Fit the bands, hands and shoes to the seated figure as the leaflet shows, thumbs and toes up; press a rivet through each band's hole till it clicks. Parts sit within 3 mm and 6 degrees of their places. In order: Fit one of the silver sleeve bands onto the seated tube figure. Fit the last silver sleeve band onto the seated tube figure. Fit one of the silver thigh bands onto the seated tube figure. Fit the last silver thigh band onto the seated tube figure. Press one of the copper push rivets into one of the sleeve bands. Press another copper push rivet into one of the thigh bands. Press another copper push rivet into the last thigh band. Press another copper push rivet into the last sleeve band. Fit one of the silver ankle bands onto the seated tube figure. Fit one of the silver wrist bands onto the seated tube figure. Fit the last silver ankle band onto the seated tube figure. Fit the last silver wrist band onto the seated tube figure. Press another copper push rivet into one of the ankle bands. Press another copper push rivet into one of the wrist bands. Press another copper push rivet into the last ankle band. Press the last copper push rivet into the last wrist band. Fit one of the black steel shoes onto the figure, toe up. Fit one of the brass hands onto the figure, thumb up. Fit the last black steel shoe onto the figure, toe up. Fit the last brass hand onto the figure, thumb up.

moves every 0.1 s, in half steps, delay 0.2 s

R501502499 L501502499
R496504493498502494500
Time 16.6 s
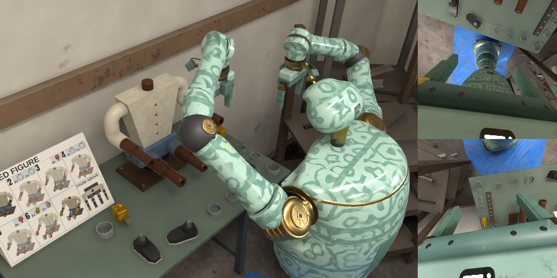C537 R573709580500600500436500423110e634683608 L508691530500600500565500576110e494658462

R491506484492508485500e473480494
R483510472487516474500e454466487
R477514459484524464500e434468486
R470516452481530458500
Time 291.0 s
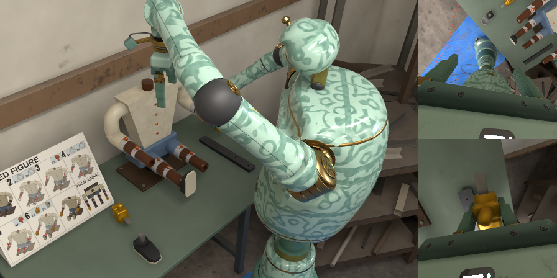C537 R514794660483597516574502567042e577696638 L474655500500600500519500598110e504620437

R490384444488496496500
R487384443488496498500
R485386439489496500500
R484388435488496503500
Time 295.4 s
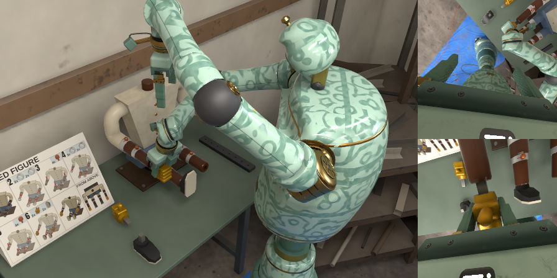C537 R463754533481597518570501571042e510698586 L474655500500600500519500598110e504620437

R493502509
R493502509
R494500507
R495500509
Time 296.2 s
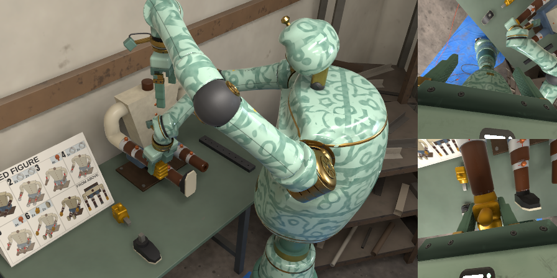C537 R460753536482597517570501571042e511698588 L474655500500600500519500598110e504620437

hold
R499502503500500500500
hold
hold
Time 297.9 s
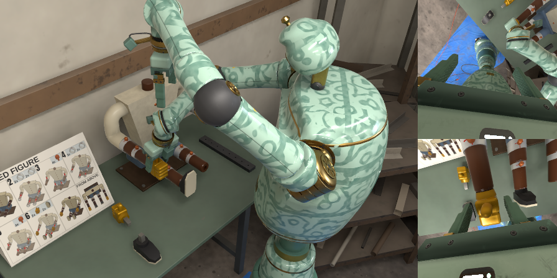C537 R461747535482597517570501571064e510695588 L474655500500600500519500598110e504620437

R510460492
R505484496
R502498499
hold
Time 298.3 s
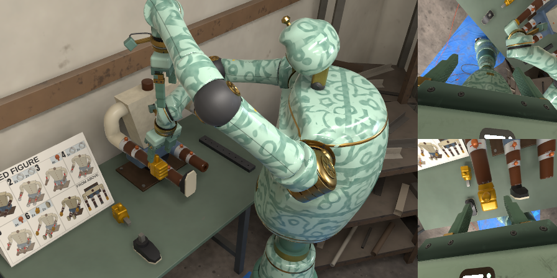C537 R463736533481597517570501571064e508686588 L474655500500600500519500598110e504620437

hold
R514502496
R532502493
R556500490
R577500487
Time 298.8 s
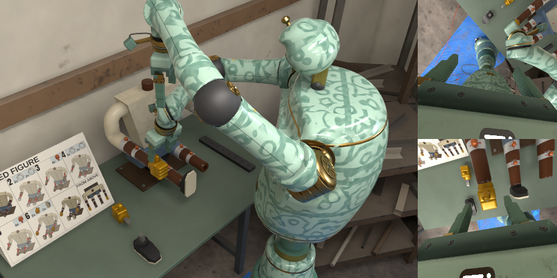C537 R464736533482597517570501571064e508686588 L474655500500600500519500598110e504620437

R577500487
R561500490
R536502494
R516502498
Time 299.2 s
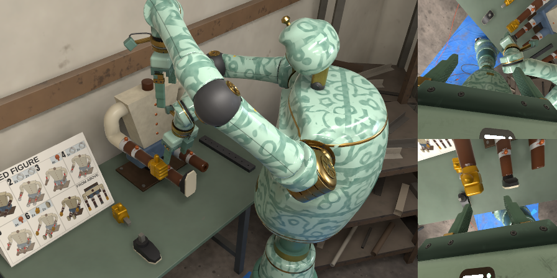C537 R478735531481597517570501571064e509682591 L474655500500600500519500598110e504620437

hold
hold
hold
hold
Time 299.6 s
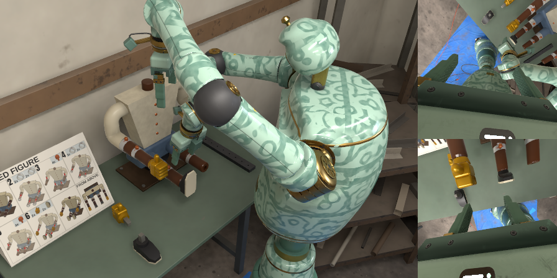C537 R483735530482597517570500571064e509681592 L474655500500600500519500598110e504620437

hold
R501502497
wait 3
B501504500
B505513500
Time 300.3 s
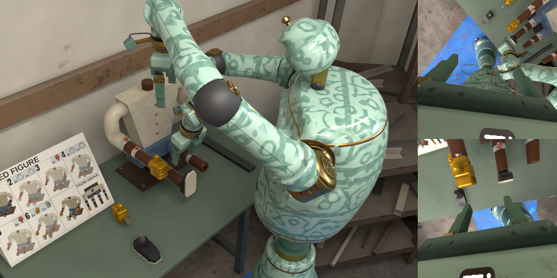C537 R483735530482597517570500571064e509681591 L474655500500600500519500598110e504620437

R498502496 B511524501
B516535501
B520545501
B522551501
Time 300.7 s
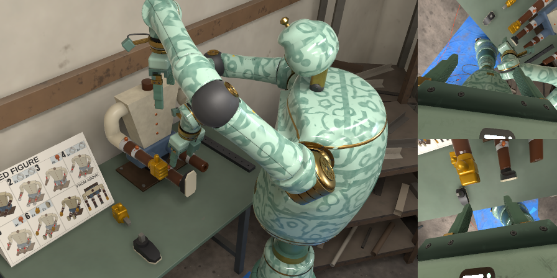C537 R480735526481597517570501571064e505681586 L472655497500600499519501598110e501620432

B524554501
B524555501
B523552501
B520546501
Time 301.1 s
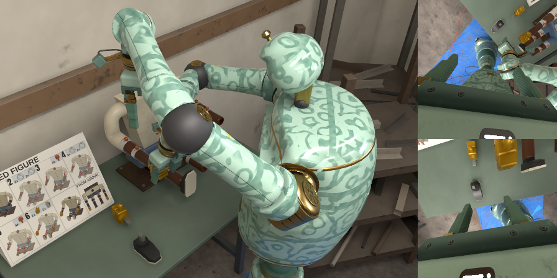C537 R466735505482597517570500572064e492681567 L458655476500600500518500598110e488620413

B516537501
B511526501
B506514501
hold
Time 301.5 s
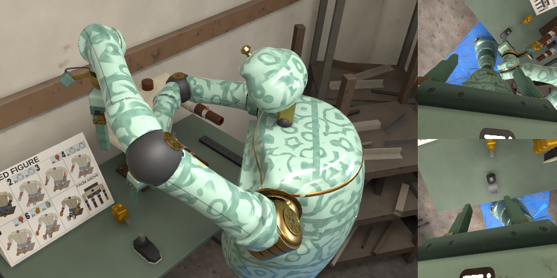C537 R454735487482597518570500572064e480681549 L446655457501600500518500598110e476620395

hold
hold
hold
hold
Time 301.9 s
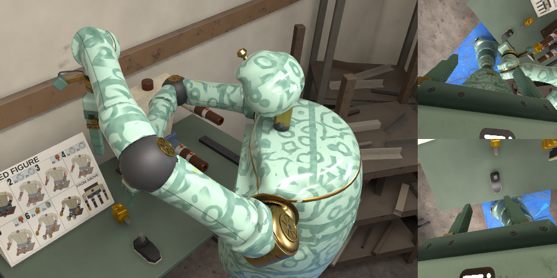C537 R452735484482597517570500572064e478681546 L444655455500600500518500598110e474620391

hold
hold
hold
hold
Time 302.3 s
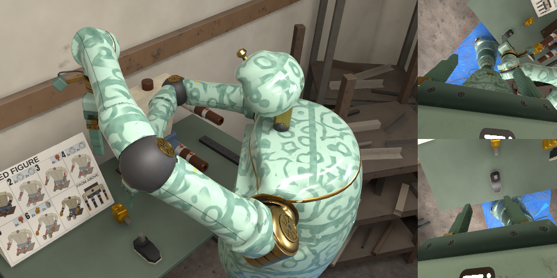C537 R452735484482597517570500572064e478681546 L444655454500600500518500598110e474620391

R500506500
R499522503497494503500
R498544505496488506500
R495570509494484511500
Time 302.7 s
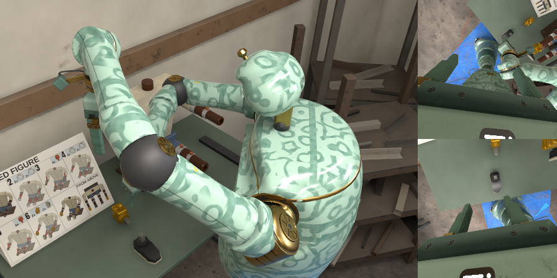C537 R452735484482597517570500572064e478681546 L444655455500600500518500598110e474620391

R494590511493480516503
R494600513496480521500
R496602512502484525503
R498602512508490529500
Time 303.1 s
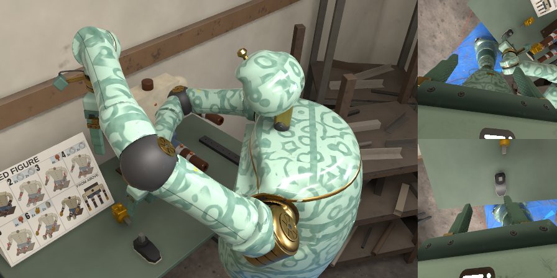C537 R451749486473596511561508579066e483695551 L444655455500600500518500598110e474620391

R501604513514494533503e538576493
R505610513522502539500
R512612513530508542500
R517600510538518541500
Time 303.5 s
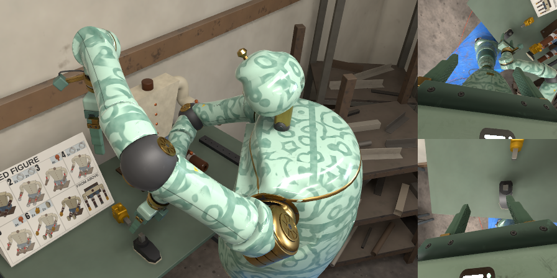C537 R450771489454588513552515584072e491712552 L444655455500600500518500598110e474620391

R523584508540526535500
R525564507538528524500
R522548511531526513500
R510538513518518508500
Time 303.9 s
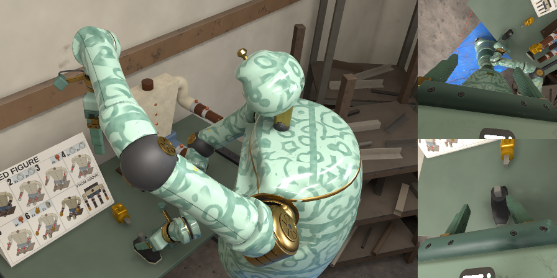C537 R453792491436566540559508580072e499731536 L444655455500600500518500598110e474620391

R497532514508510503500
R494520511
hold
hold
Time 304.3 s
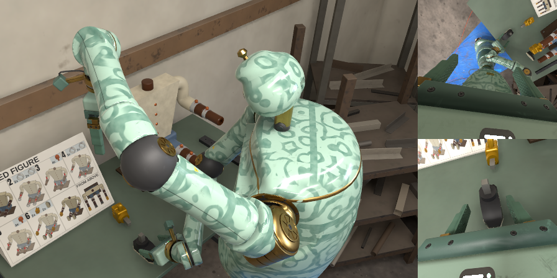C537 R455801494440554559570501572072e504737524 L444655455500600500518500598110e474620391

hold
R489516509500498500500
R478532520500496500500
R476536525500496500500
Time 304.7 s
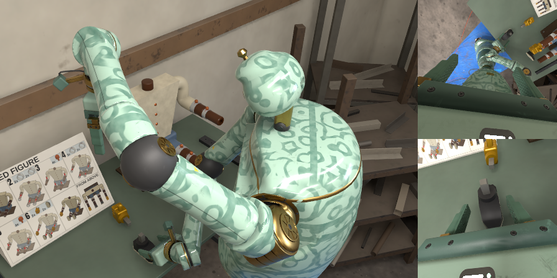C537 R455802495440554559570500571072e504737524 L445655455500600500518500598110e474620391

R477534522
R478532520
R482528518
R489518511
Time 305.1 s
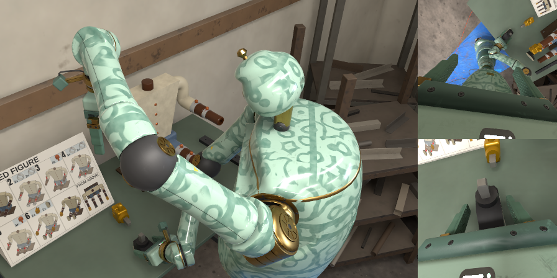C537 R449809500439554558569500573072e502736523 L444655455500600500518500598110e474620391

hold
hold
R502502499500500500468
hold
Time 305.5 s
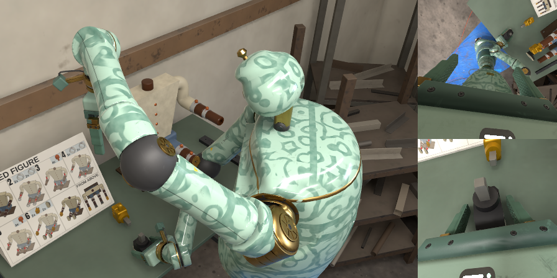C537 R447812502439554557568500573072e502736522 L444655455500600500518500598110e474620391

hold
R500502500
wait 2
R500482500e489488520
R503462503498498496500e484482541
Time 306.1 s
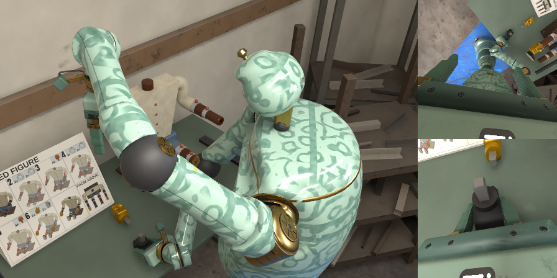C537 R447812502439554558568500573049e502736522 L444655455500600500518500598110e474620391

R514458507497490488500
R528462515496480480500
R549464521494472468500
R567464527492466458500
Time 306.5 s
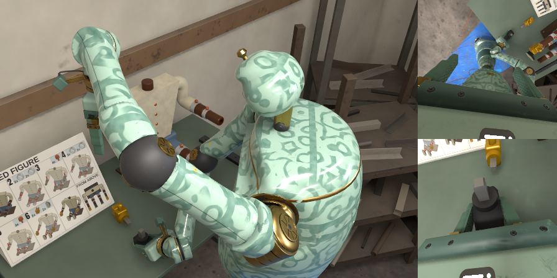C537 R449806502439558555566499575049e499733529 L444655455500600500518500598110e474620391

R584464533493464451500
R598466540493466447500e505432604
R609466546493470445500e514426598
R614464551489474442500
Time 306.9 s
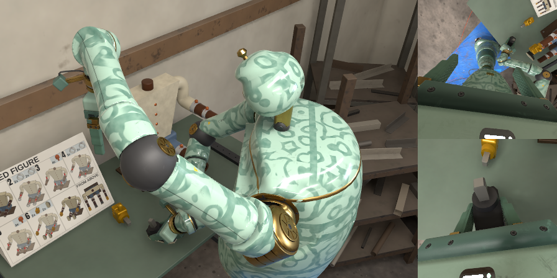C537 R462798507447577536544488589049e499723552 L444655455500600500518500598110e474620391

R618462556487484441500
R619460560484494440500
R611458567482508440500
R600460572481522443500
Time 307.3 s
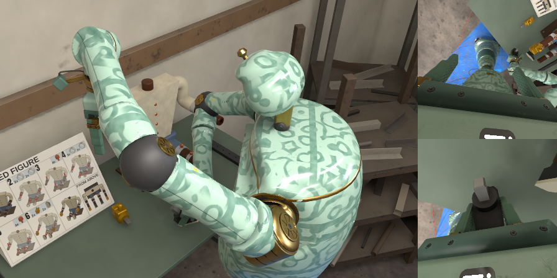C537 R486790518477595521519483597049e505708572 L444655455500600500518500598110e474620391

R583468583479534448500
R567478596479540453500
R550490607477544460500
R535504609474548467500
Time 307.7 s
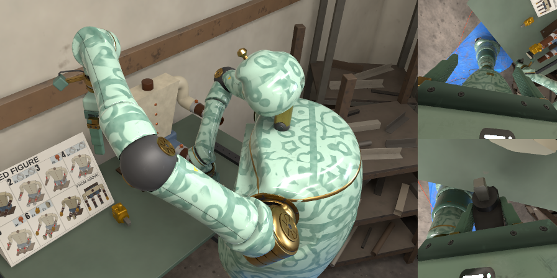C537 R506781534518598507526489596049e523693589 L444655455500600500518500598110e474620391

R519522600473550476500
R507536586477546486500
R499538561484534492500
R495530536490522496500
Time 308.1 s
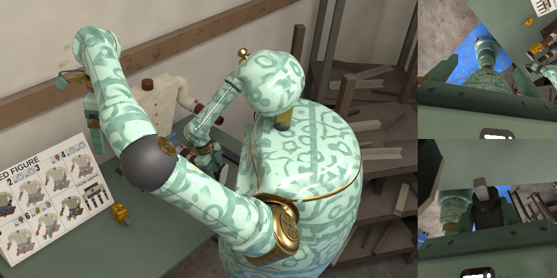C537 R514782556539589478555497583049e541686595 L445655455500600500518500598110e474620391

R496516517495512498500
R500506504
hold
hold
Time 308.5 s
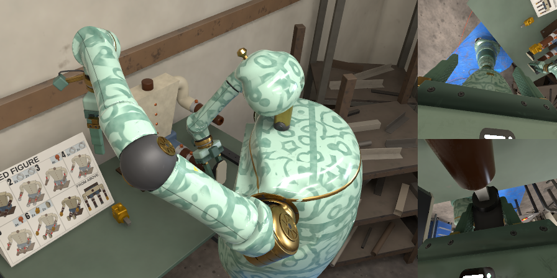C537 R513788565537585462570501571049e542688595 L444655455500600500518500598110e474620391

hold
R496500502
R493498505
R492498507502498499500
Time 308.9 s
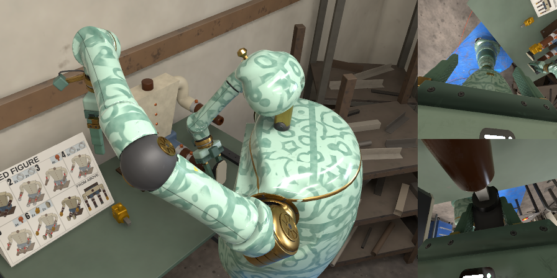C537 R513788565537585462570501571049e542689595 L444655455500600500518500598110e474620391

R492498507
R492498507
R492500507
R492500507
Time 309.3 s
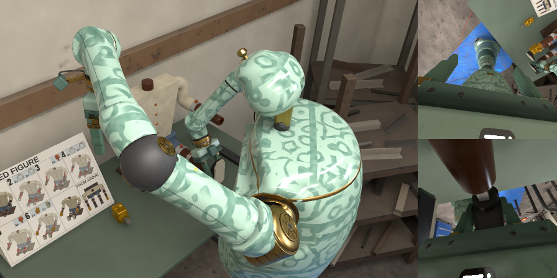C537 R511788567537585463570501572049e541689594 L444655455500600500518500598110e474620391

R492500507
R490500508
R490502508
R490502508
